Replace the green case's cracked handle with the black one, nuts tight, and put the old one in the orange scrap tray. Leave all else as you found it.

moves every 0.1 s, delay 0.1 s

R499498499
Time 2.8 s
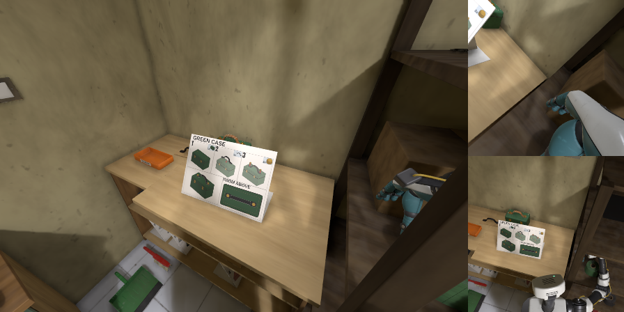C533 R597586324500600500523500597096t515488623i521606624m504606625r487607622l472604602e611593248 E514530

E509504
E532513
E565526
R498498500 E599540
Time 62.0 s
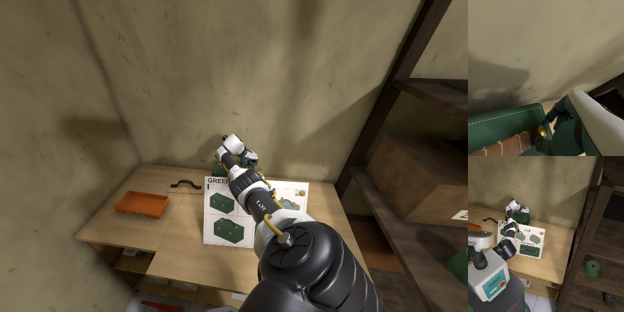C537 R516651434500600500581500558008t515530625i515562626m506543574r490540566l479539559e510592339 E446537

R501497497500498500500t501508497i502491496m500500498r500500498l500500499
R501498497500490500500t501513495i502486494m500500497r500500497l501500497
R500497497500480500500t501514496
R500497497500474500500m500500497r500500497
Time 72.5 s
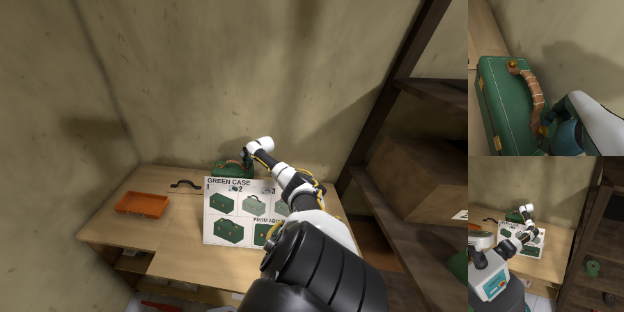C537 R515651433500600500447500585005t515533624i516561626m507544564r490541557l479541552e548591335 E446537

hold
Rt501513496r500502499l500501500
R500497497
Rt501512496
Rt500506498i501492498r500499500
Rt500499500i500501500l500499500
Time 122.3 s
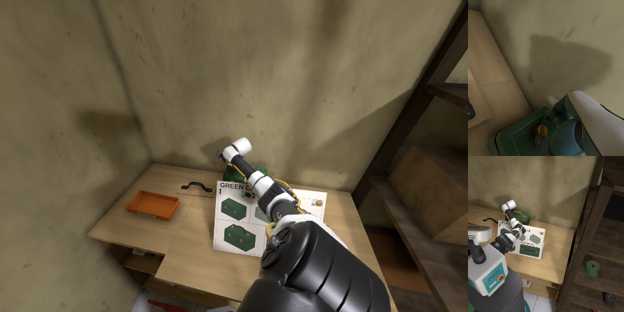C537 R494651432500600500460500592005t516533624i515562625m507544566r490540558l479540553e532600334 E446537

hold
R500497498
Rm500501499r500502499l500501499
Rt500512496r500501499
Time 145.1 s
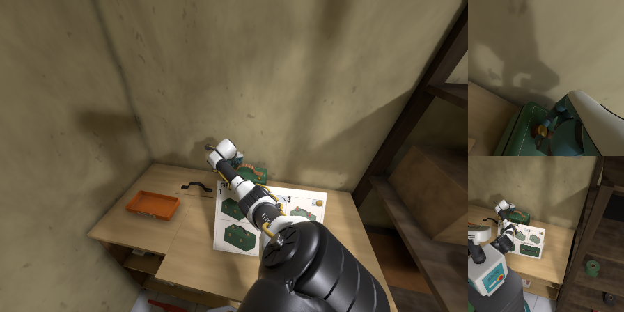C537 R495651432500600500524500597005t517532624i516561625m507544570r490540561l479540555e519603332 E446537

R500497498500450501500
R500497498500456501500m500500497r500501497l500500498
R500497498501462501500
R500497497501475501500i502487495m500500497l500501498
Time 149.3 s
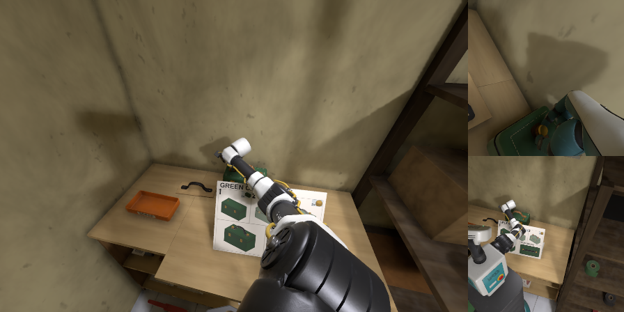C537 R494651431500600500463500593005t515533624i515561626m507544565r491541557l479540552e531601333 E446537

R500497498500480501500
hold
Rm500501499r500502499
R501497497500500500500
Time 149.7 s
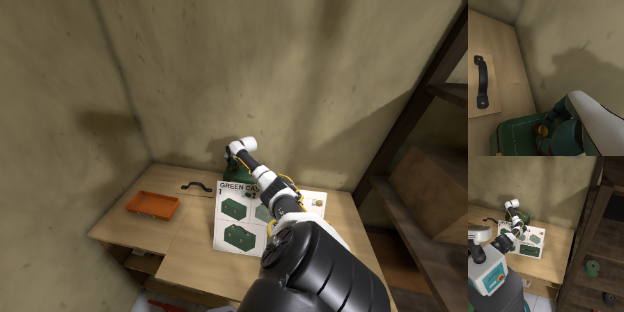C537 R494651432500600500441499581006t514532624i515561626m507545563r490542556l478541551e533597335 E446537

hold
hold
Rt502511497i502487496
R501497497500503500500t501505499i501494499
R501497497500515500500t500499500i500501500
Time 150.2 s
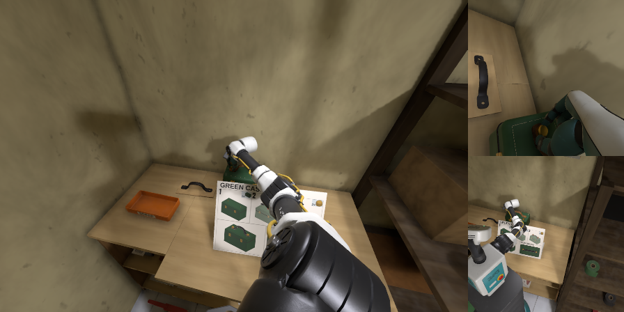C537 R494651431500600501441499581006t514532624i515561626m507545563r490543556l478541551e534597335 E446537

R500498497500528500500t500497500i500503500
R500498498500539500500t500495500i499504500
R500498498500545500500t500494500i499505499m500498503r500498504l500500502
R500498499500550500500t501496500m500499504l500499503
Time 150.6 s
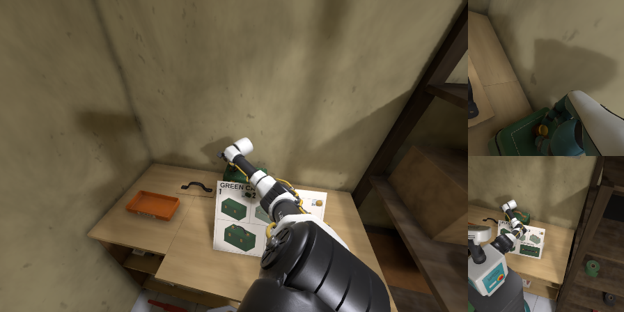C537 R494651431500600500469500595010t514530624i515565626m507545563r490543556l478541551e532601333 E446537

R500499499500552500500i500502499m500499508r500498507l501498506
R499499499500550500500m500500504
R499498498500542499500i500499500l500500503
R499498498499535499500i500499500m500500502r500500502l500500502
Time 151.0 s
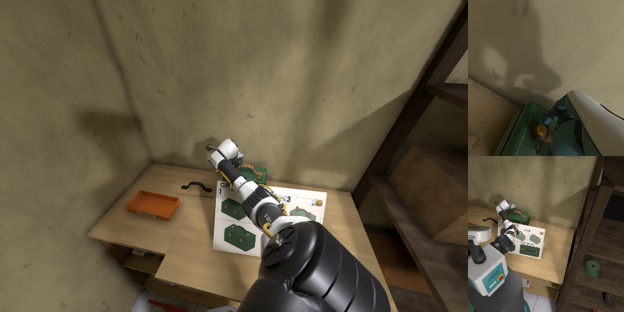C537 R495651432499600500535500594015t515526624i515568625m507544569r490541562l479539557e517603332 E446537

R500498498499530499500r500500502l500500502
R500497497500520499500r500500502
Rm499500502
Rm499500502
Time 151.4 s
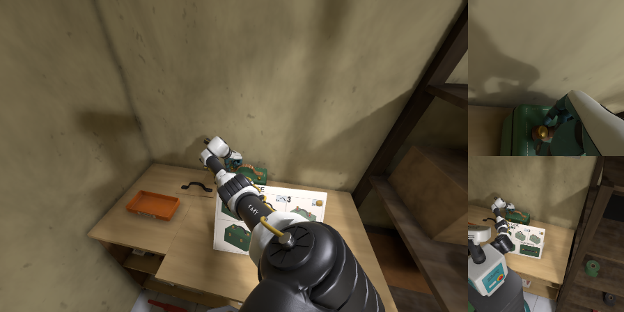C537 R494651432499600500569500572015t515526624i515568625m507544571r490541565l479539559e501593336 E446537

R501498497500500500500m500500502
Rm500500502
hold
R500497498t500510500i501490500
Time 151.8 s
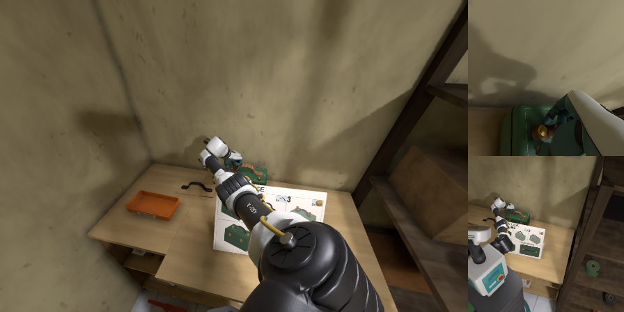C537 R494651432500600500570500571015t515526624i515568625m506543573r490541565l479539559e500593336 E446537

Rt500503500i500497500
Rt500502500i500497500
Rt500502499i500497499
R501497498500499500500t501508498i501491498m500500499r500500499l500500499
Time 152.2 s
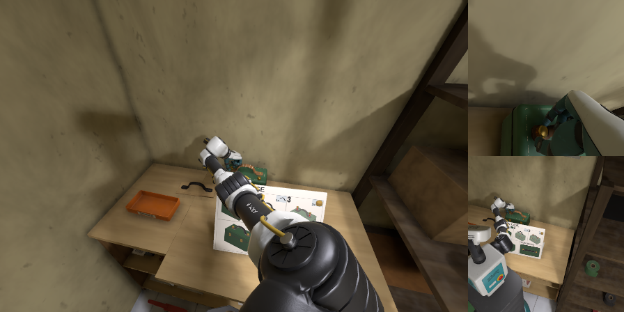C537 R494651432500600500570500571009t515529624i515564625m506543574r490541565l479539559e500592336 E446537

Rt501513496i502487496m500500497r500500497l500500497
R501497498500494500500t501515496i502486496l501500497
R501497498500484500500m500500497r500500497
R501497497501474500500m500500497r500500497l501501498
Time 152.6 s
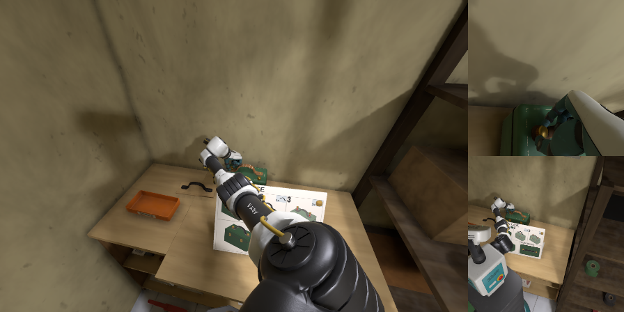C537 R495651432500600500566500575006t515531624i515561625m506544571r490541563l479539557e501593335 E446537

R501497497501467500500t501512496i502489496m500500497l500500498
R501498497500460500500t501513496i502487496m500500497r500500497l500500498
R501498498500453500500m500500497l500500498
R500497498500448501500t500513496m500500497r500501497l500501498
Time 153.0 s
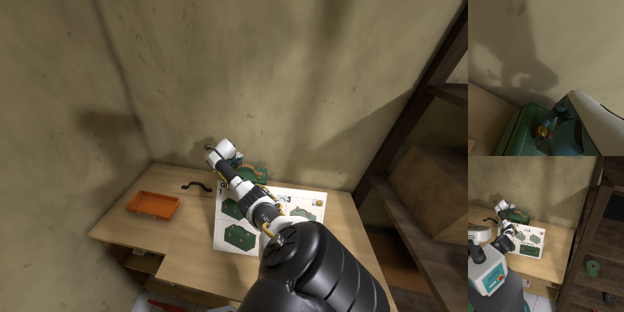C537 R494651432501600500525500597006t516532624i515561625m506544568r490541560l479540554e516603332 E446537

R500497498500449501500m500500497l500501498
R500497498500454501500
R501498498500458500500m500501498r499501498l500501499
R501497498500467500500
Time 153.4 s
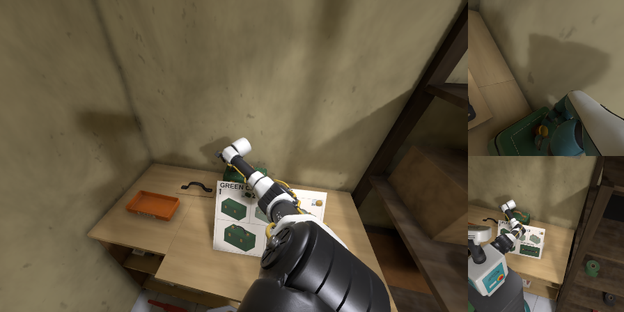C537 R494651432500600500462500592006t516532624i515562626m506544565r490541557l478541552e532601333 E446537

R500497498500481501500
hold
Rt499510497i502488496m500500499r500501499l500500499
Rt498505499i501493498
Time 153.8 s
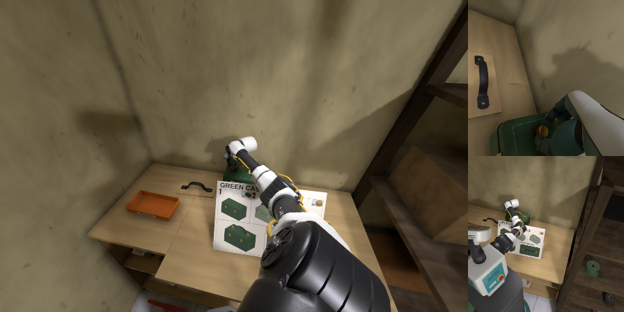C537 R494651432500600500441500581006t516532624i515561625m507545564r490542556l478542551e533597336 E446537

Rt498504499i501494498r500501500l501500500
Rm500500501r500500501l501500501
Rt499503499i500497499m500500501l500500501
Rt500501500i500499500m500500501r500500499l499500500
R501498498500507500500t501498500i500502500m500500499r500500499
R501498498500520500500t501496500i500504500l500500499
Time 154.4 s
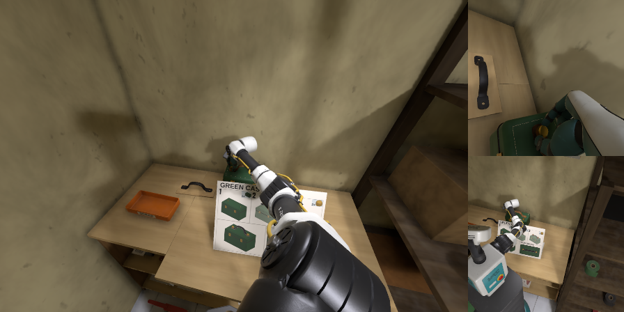C537 R494651432499600500442500582008t516531624i515563626m507545564r490543556l477542551e533597336 E446537

R501498498500532499500
R500498498500541500500t500498500
R499498498500547500500i500502500m500499504r500500503l501498502
R499498498500551500500t499499500m500499506r500499503l501499503
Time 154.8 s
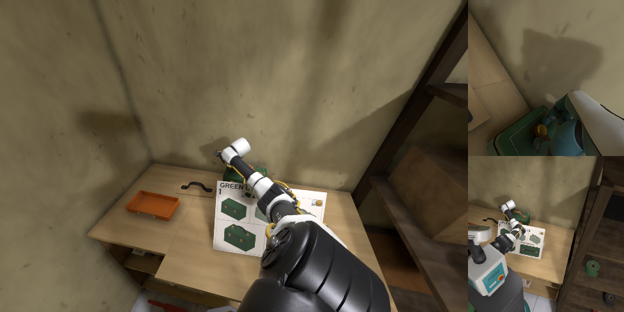C537 R494650432499600500482500598013t516527624i515566626m507545563r490543556l477542551e531601333 E446537

R499498498500552499500m500501507r500498507l501498506
R499498499500547499500m500500507r500499505l501499503
R499498498500539499500l501498503
R500498498500533499500m500499504r500500502l501499503
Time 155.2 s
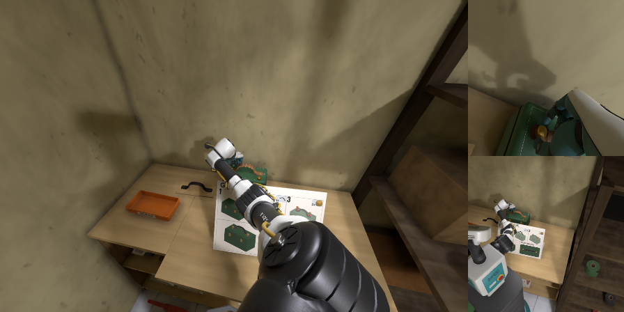C537 R495650432499600500545500589014t515527624i515568626m507544571r490541562l478539556e515602332 E446537

R500498497500526499500r500500502l500500502
R499498497500515499500r500500502l500500502
Rr500500502
R501498497500501500500l500500501
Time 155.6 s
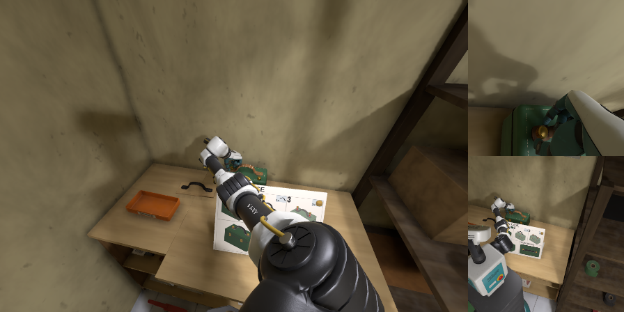C537 R495651432500600500569500572014t515527624i515568626m507543574r490541564l478538558e501593335 E446537

R501497497
Rr500499501
hold
Rt500503500i500496500
Ri500495500
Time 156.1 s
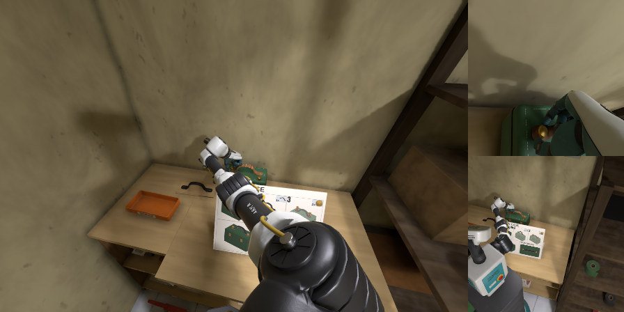C537 R494651432500600500570500572014t515527624i515568626m507543574r490540566l478539559e500593336 E446537

Rt500505499i500494499m500500499r500500499l501501500
R500497498500499500500t499504500i500494500m499500501r500501500
Ri500495500
Rt500499500i500499500
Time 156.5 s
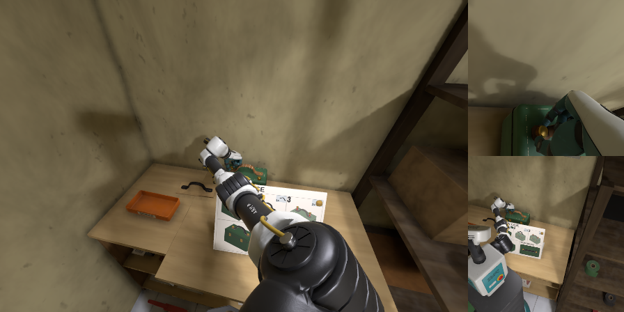C537 R494651432500600500569500572008t515531624i515562625m507543573r490540566l479539559e500593336 E446537

R501498497500499500500t501505498i501494497m500500499r500500499l500500499
R501498497500490500500t502511497i502489496m500500497r500500497l500500497
R501498497500478500500t501513496i502488495
R501497497501470500500i502487496m500500497r500500497
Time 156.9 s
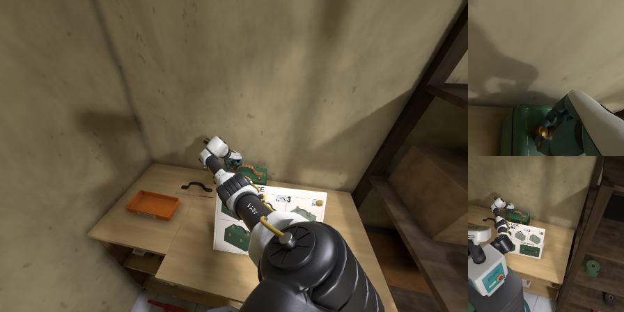C537 R494651432500600500566500575006t515531624i516561625m506544574r490541565l479539558e502594335 E446537

R501497498501464500500m500500497r500500497l501501498
R501497498500457500500m500500497l501501498
R500497498500450500500m500500497r500500497l501501498
R500497498500448500500m500500497r500500497l500500498
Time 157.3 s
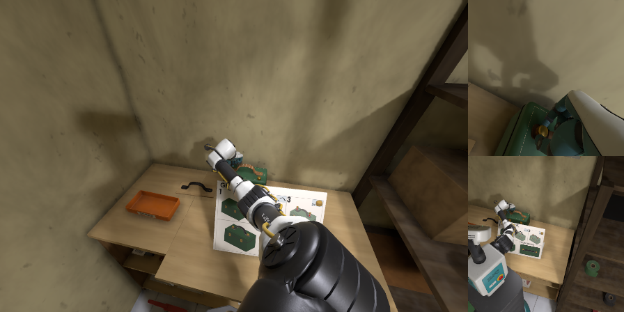C537 R494651432500600500525500597005t516532623i516561625m506544570r490541561l479540555e519603332 E446537

R500497498500451501500
R501497498500456501500m500500497r500501497l500500498
R501497498500462501500
R500497498500474501500t500511497m500500497l500501498
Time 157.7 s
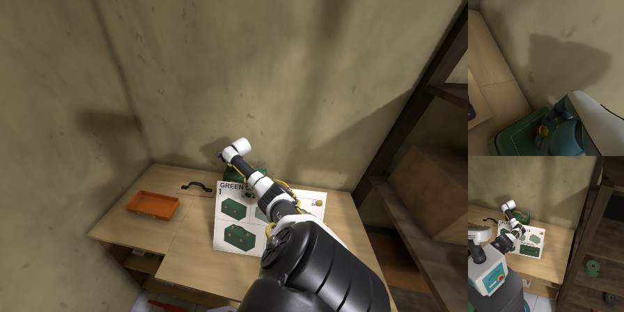C537 R494651432501600500461500592005t516533623i515561625m506544567r490541559l479540553e532600333 E446537

hold
Rm500501498r499501499
hold
hold
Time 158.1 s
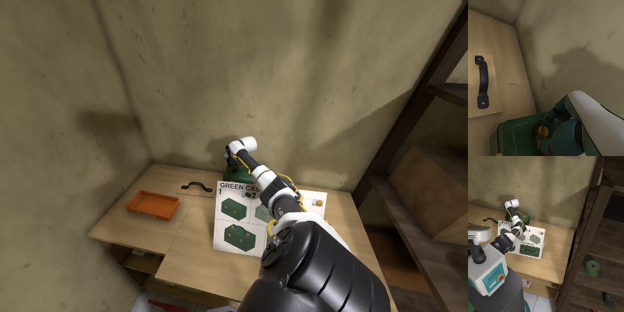C537 R494651432500600500441500581006t516532624i516561625m506544564r490542557l478541551e533597336 E446537

Rt500506498i501493498
R501497498500503500500t500501500i500499500m500499500
R501497498500515500500t500498500i500502500r501500500
R501498497500528500500t500496500i500504500
R500498497500538500500
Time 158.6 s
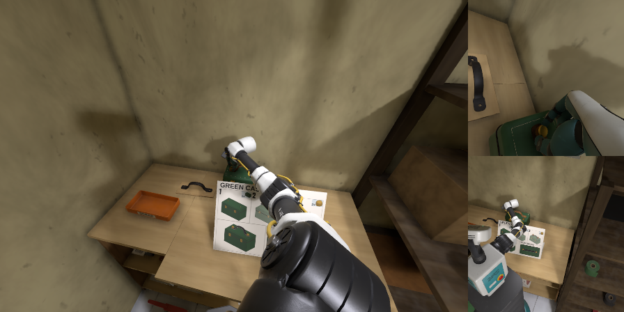C537 R494651432500600500451500587008t516531624i515563625m506544563r490542556l478541551e533597335 E446537

R500498498500545500500t500498500
R499498499500550500500
R499498499500552499500i500501500m500500501r499499501l500500501
R499498498500550499500t500499500m500500505r500498503l501498503
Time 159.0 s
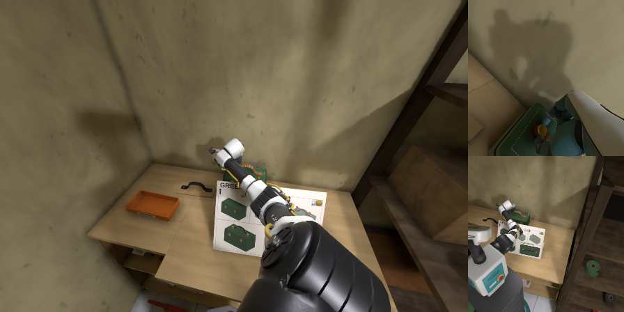C537 R494651432499600500509500600012t516528624i515565625m506544563r491542557l479541551e526603332 E446537

R499498498500542499500i500502500m500500504r500499506l500498505
R500499498500536499500m500500508l500499503
R500498498500530499500m500500505r500500503l500499502
R500497497500520499500t500499501m500500505r499500502l500500502
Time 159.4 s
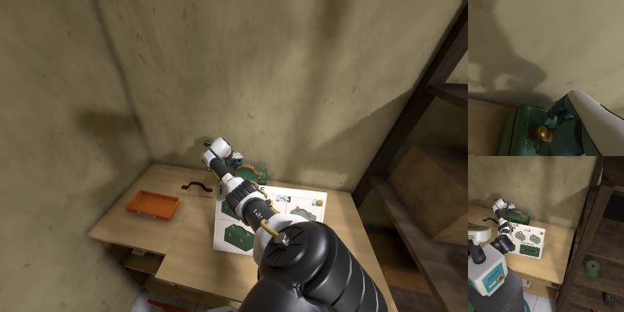C537 R495651432499600500560500580013t515527624i516567625m506543570r491541562l478540555e508599334 E446537

Rr499500502
R501498497500502500500m500500502l500500502
Rr500500502l500500502
Rm500500501r500500502
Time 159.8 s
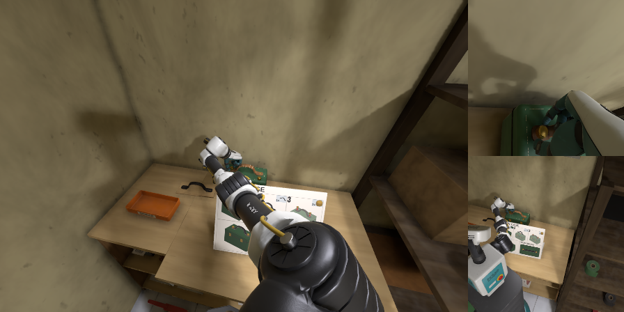C537 R495651432500600500570500571015t515526625i516568625m506543573r490541564l478539557e500592336 E446537

Rt500506500i501490500l501500502
hold
R500497497500499500500t500506500i500495500
Rt500502499i500498499
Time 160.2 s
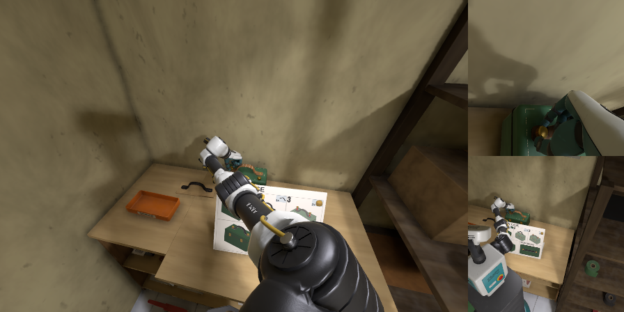C537 R494651432500600500570500571008t515530625i516561626m506543574r490541566l479539559e500592336 E446537

Rt500507498i500492498m500500499r500500499l500500499
Rt501511497i502486496m500500497r500500497l500500497
R501498498500494500500t501514495i503484494
R501498497500483500500m500500497r500500497
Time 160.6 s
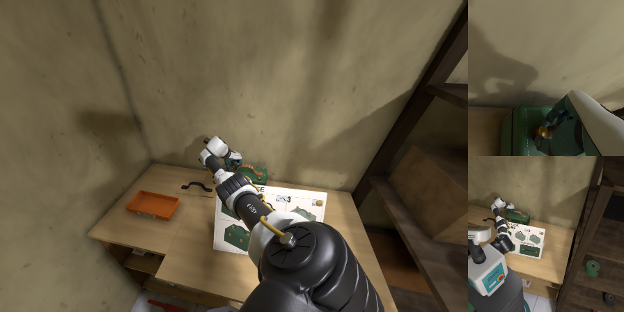C537 R494651432500600500569500572006t516531625i516561626m506544572r490541564l479539558e500593335 E446537

R501498497500473500500t501515495i502484494m500500497r500500497l501501498
R500497497501467500500m500500497l501501498
R500497498500460500500m500500497r500500497l501501498
R501497497500453500500i503484495m500500497r500500497l500500498
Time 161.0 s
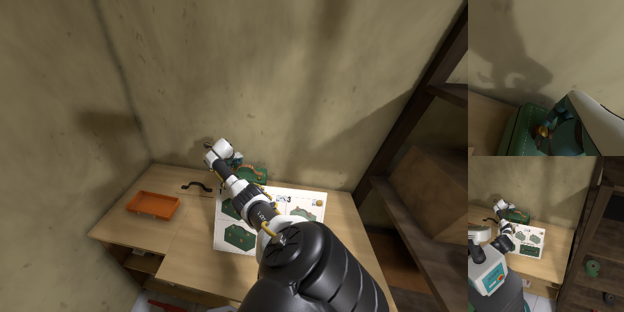C537 R494651432500600500539500592005t516532624i515560625m507544569r490541561l479540555e512601332 E446537

R501497497500449500500
R501497497500449501500t500514496m500500497r500501497l500500498
R500497498500454501500
R500497498500458501500
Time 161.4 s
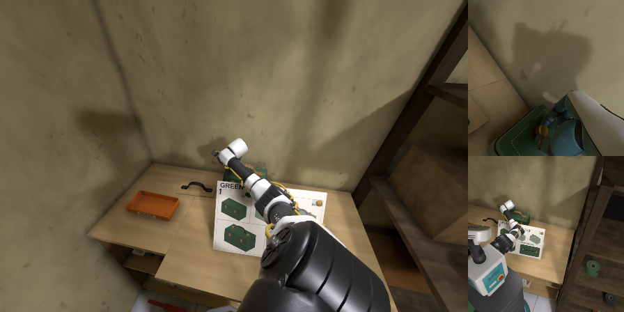C537 R494651432500600500475500597005t515533624i516561626m507544565r490541558l479540553e529602332 E446537

R500497498500467501500m500501498r500501498l500501499
R501497498500482501500
hold
R501497498500499500500
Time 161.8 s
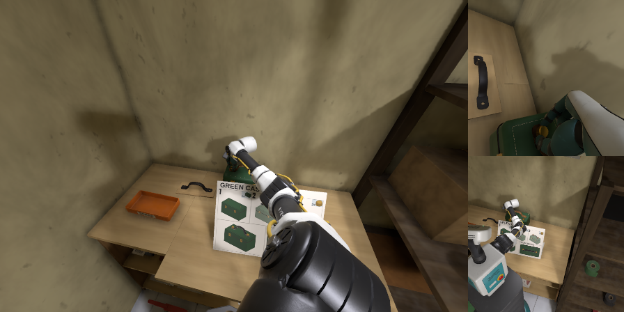C537 R494651432500600500441500581006t514532624i516561626m507545563r490542556l478541551e533597335 E446537

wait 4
Rt503514496r499501500l500501499
hold
R502497498
hold
hold
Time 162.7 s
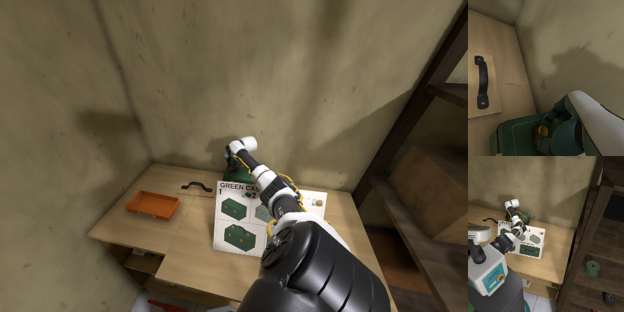C537 R494651432500600500441500581006t515532624i516560626m507545563r489543556l478542551e533597336 E446537

hold
Rt501508498i501491497
R501497498500503500500t500501500i500499500
R501497498500515500500t500498500i500502500
R501498497500528500500t500496500i500504500
R500498497500538500500t500494499i500507499m500500502r500499502l500499501
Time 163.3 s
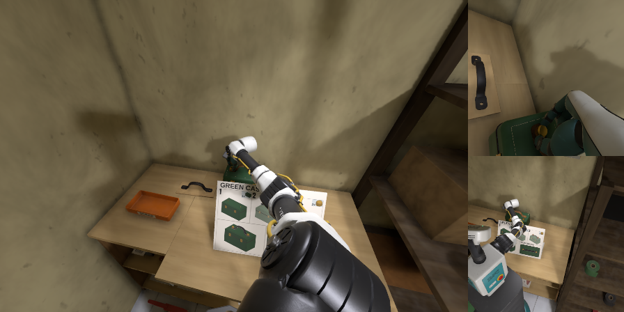C537 R494650432500600500447500585008t516531625i516562626m507545563r489543556l478542551e533597335 E446537

R499499497500545500500t500496500i499506499m500498504r501497503l500499503
R499498499500550500500m500498507r500498506l501498506
R499498499500553500500i499500500m500499507r500499504l501499504
R498498499500550499500m500500506r500500503
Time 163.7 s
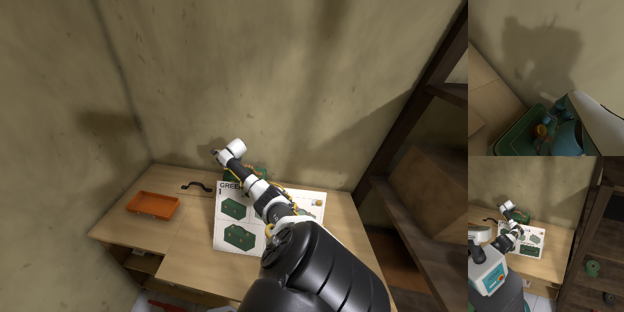C537 R495651432499600500501500600015t515526624i516569625m507543567r490540559l478541553e526603332 E446537

R498498498500542499500m500501504r500500502l501499503
R499498498500534499500r500500502
R500498498500530499500r500500502
R500498497500521499500m499500501r500500502l500500502
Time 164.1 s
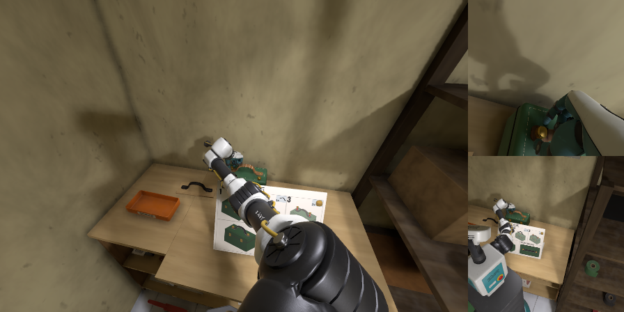C537 R495651432499600500556500583015t515526624i515568625m507543573r490540563l479539558e508599334 E446537

Rr500500502
Rr500500502
R501497497
hold
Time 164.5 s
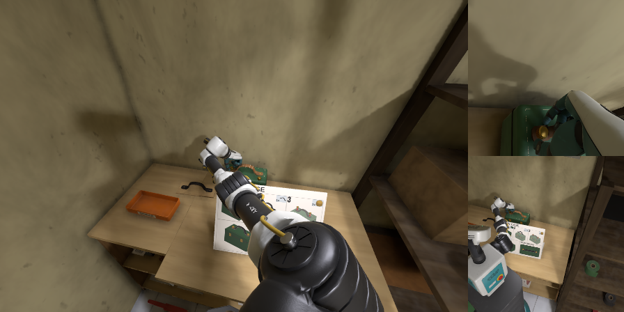C537 R495651432500600500570500571015t515526624i515568625m506543574r490540566l479539559e500592336 E446537

Rt500509500i501491500
Rt500504499i500497499
R500497497t500502500i500498500
Rt500499500i500495500
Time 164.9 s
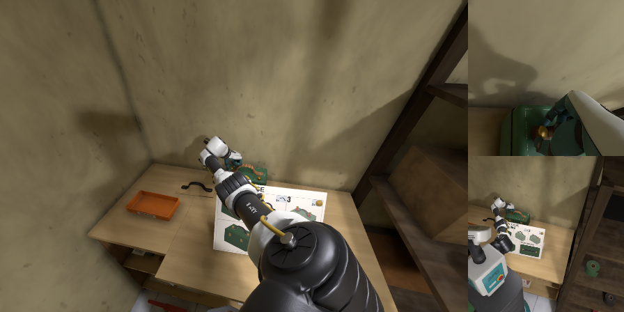C537 R494651432500600500570500572008t515530625i516563625m506543574r490540566l479539560e500592336 E446537

R501497497500499501500i500497500
Ri500495500
R501498497500495500500t500505499i500496499
R501498497500484500500t501510497i501491497m500500497r500500497l500500498
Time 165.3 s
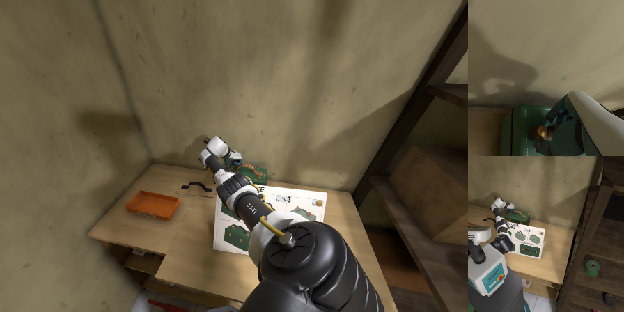C537 R495650432499600500569500572009t515529625i516562626m506544574r490540566l479539560e501593335 E446537

R501498497500474500500t501515496i502486495l501500497
R501498497500467500500m500500497r500500497
R500497498500460500500t500514496i503485495m500500497r500500497l501501497
R500497498500453500500m500500497r500500497
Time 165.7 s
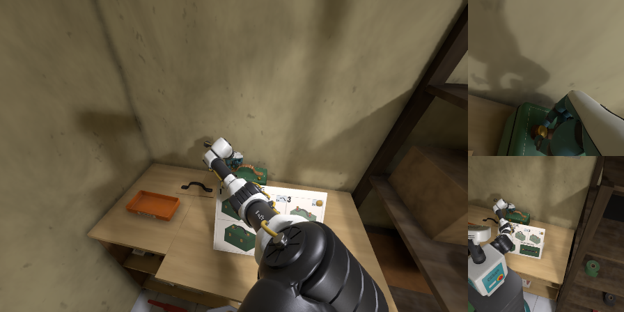C537 R495651432500600500546500589006t516531624i515561625m506544571r490540563l479539557e512601333 E446537

R500497498500449500500m500500497l500500498
R500497497500449501500m500500497r500500497l500500498
R500497497500453501500
R500497497501458501500t501511497i501485495m500500497r500501497l500501498
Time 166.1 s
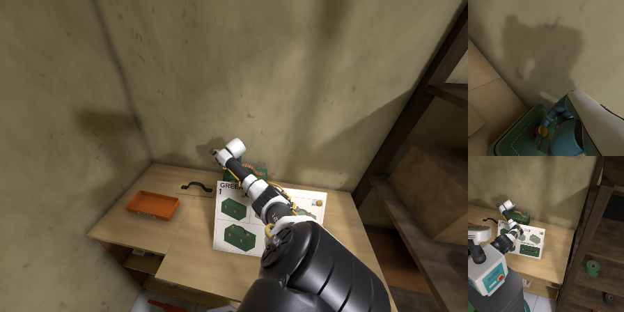C537 R494651432501600500483501599005t515532624i517561626m506544568r490540560l479540555e529602332 E446537

R501497498501467501500
R501497498500482501500m500500497r500501498l500501498
R501497498500493501500
hold
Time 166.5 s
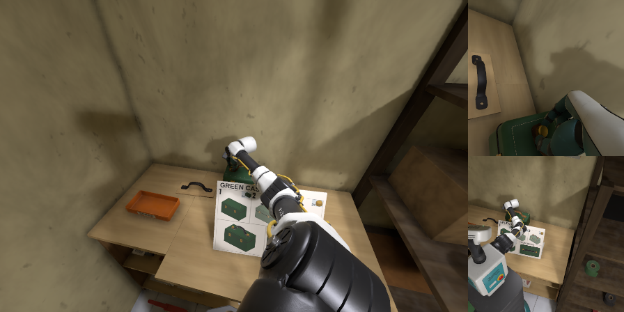C537 R494651431500600501442500581006t515532624i515561626m506544565r490541557l478541552e533597335 E446537

Rm500501499r500501499l500501499
Rt501510497i502488496
R501498498500501500500t501504499i501495499
R501498498500503500500t500499500i500501500m500499501r500499501l500499501
R501498498499514500500t500497500i500503500
